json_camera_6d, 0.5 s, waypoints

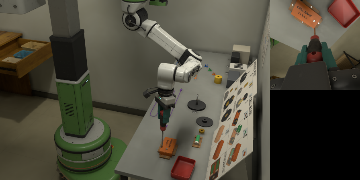R 129 128 1365, -3 90 43, 44 40 -80, 32. Base. Camera 1008, -1 -87 -50
{"arm": {"position": [0.129, 0.128, 1.365], "rotation": [0.896, -0.171, 0.410, 0.443, 0.400, -0.802], "gripper": 0.032}, "base": [0.000, 0.000, 0.000]}

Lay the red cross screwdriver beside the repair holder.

{"arm": {"position": [0.095, 0.128, 1.370], "rotation": [0.870, 0.216, -0.442, -0.489, 0.272, -0.829], "gripper": 0.027}, "base": [0.000, 0.000, 0.000]}
